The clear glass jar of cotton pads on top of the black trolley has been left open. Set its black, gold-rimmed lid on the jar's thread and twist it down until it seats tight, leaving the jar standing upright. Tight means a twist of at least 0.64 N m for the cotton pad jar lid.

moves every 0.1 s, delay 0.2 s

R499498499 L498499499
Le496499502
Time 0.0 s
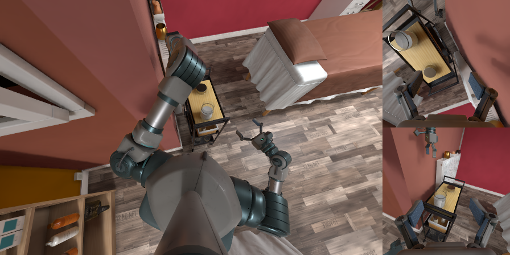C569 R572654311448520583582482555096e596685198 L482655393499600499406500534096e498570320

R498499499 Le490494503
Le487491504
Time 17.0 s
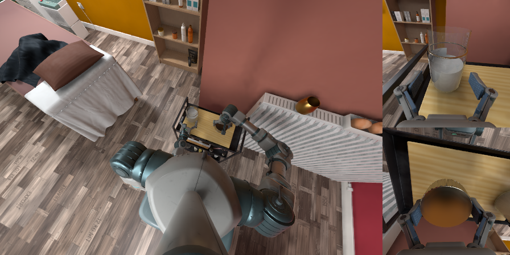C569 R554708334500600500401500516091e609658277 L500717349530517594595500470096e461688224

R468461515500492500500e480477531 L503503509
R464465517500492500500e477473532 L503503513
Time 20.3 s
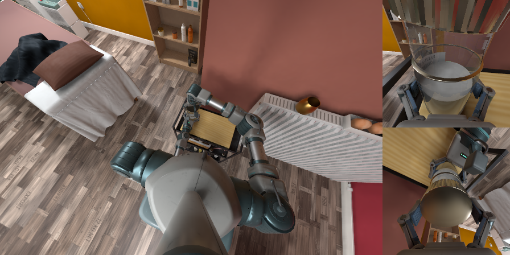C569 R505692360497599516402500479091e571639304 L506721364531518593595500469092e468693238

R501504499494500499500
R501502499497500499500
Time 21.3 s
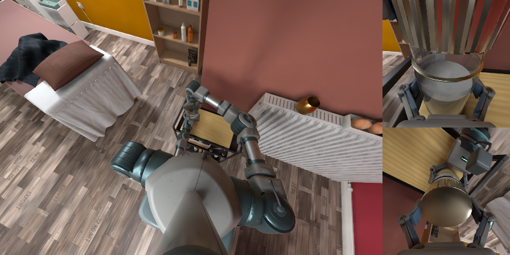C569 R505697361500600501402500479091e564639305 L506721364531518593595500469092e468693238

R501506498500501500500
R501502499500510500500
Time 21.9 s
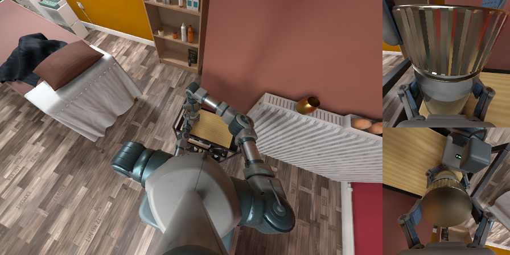C569 R505700361500600500400500502091e562641304 L506721364531518593595500469092e468693238

R501501498500553500500
R500502498500553500500e497510496
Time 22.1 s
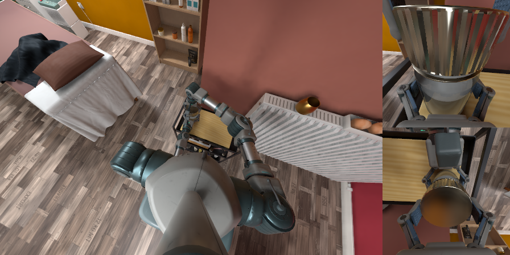C569 R505701361500600500407500538091e561642304 L506721364531518593595500469092e468693238

R500502498500553500500
R500502498500553500500
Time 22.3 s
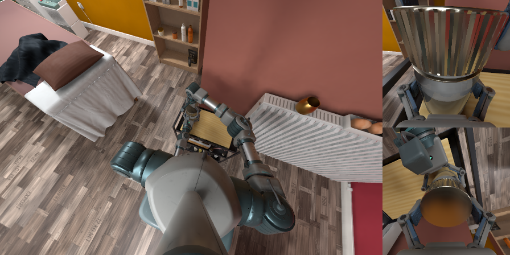C569 R505701361500600500429500570091e561644303 L506721364531518593595500469092e468693238

R500502498500553501500
R500502498500553501500e495511495
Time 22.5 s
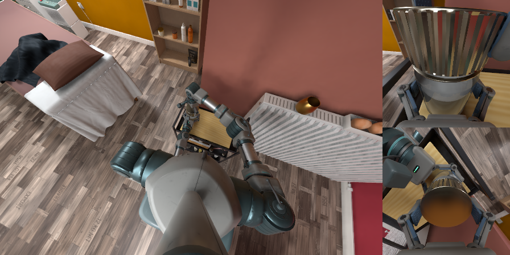C569 R505700361500600500461500592091e560645303 L506721364531518593595500469092e468693238

R500502499500553501500
R500502499500553500500
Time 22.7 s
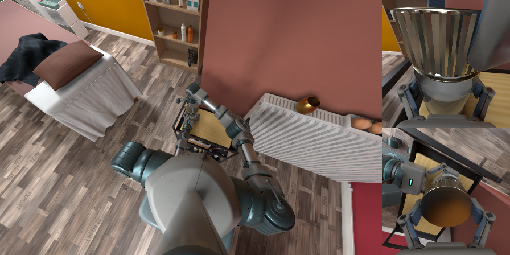C569 R505701361500600500499500600091e560647302 L506721364531518593595500469092e468693238

R500502499500554500500e497503499
R500502499500553501500
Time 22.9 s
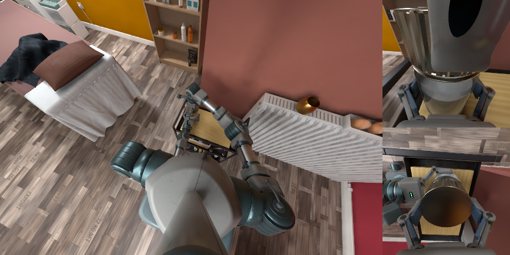C569 R505701361500600500537500593091e559649301 L506721364531518593595500469092e468693239

R500502499500553501500e499501501
R500502499500553500500
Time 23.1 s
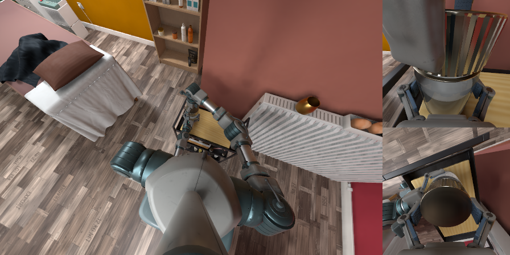C569 R505701360500600500570500572091e558650301 L506721364531518593595500469092e468693239

R500502500499554501500e498500500
R500502500500554501500
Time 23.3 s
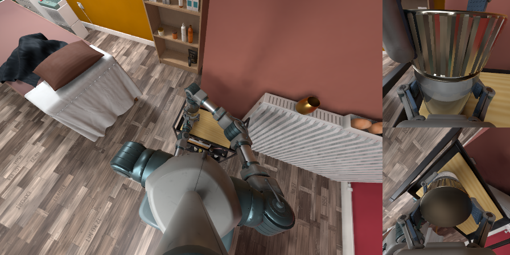C569 R505701360500600500592500540091e558650301 L506721364531518593595500469092e468693239

R500502500500553501500e500500500
R500502500500553501500
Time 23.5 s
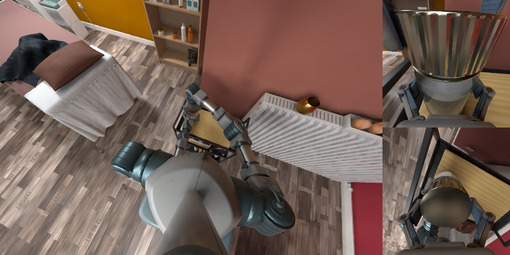C569 R505701360500600500600500501091e558650301 L506721364531518593595500469092e468693239

R501502500500553501500e499501500
R501502500500553501500e501499501
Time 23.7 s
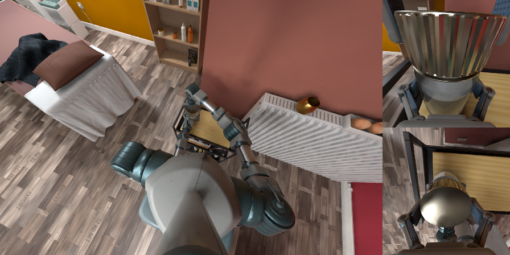C569 R505701360501600500593499464091e558650301 L506721364531518593595500469092e468693239

R501502500500552501500
R501502500500545500500e500501499
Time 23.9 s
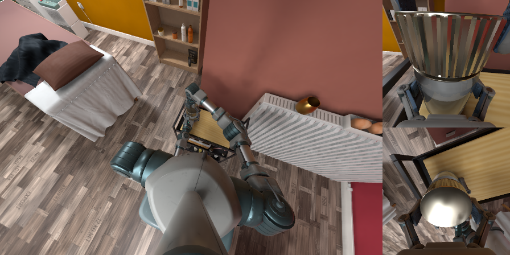C569 R504701360500600500572500431091e557650300 L506721364531518593595500469092e468693239

R501502500501537500500
R502502500501527500500 L500499499500499500500
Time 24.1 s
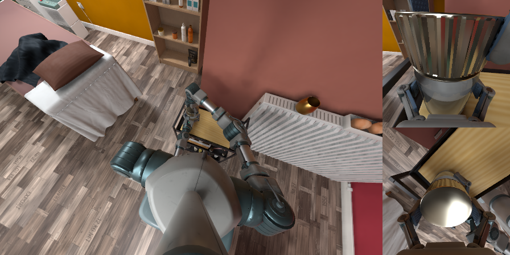C569 R504701360500600500543500410091e557650301 L506721364531518593595500468092e468693239

R502502500500517500500
R502501500500510500500
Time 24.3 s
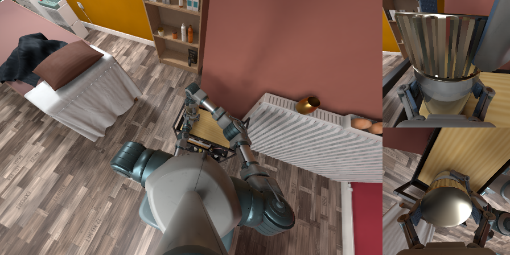C569 R504701360500600500519500402091e557650300 L506721364532518593595500467092e467693239

R502501500501508500500
hold
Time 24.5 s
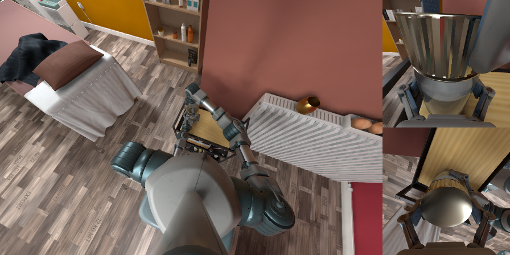C569 R504701361500600500516500401091e557650300 L506721364534518592594500465092e465693239

hold
R502501500501506500510 L499499499500494500510
